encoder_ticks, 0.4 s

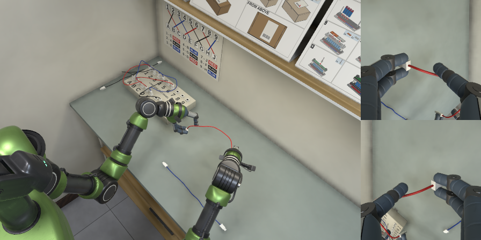R joints -17 24 102 15 -57 167, 698 5 145, 43 25 -87, -75 -43 -50, 38, tips 0 -28 146, 12 27 147, -12 27 147. L joints 14 23 103 44 -70 143, 698 251 145, 44 -25 -86, 75 -43 50, 37, tips 0 27 146, 12 -27 147, -12 -26 147. Torso joints 519. Base. Camera 87 -391 1218, 43 49 -76, 75 -66 0
1858,2320,3209,2218,1397,3949,38,0,-28,146,12,27,147,-12,27,147,2208,2309,3225,2552,1254,3680,37,0,27,146,12,-27,147,-12,-26,147,519,0,0,2048

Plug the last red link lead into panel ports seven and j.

1858,2320,3209,2218,1397,3949,38,0,-28,146,12,26,146,-12,27,146,2208,2309,3225,2552,1254,3680,36,0,28,146,12,-26,147,-12,-26,147,519,15,7,2049
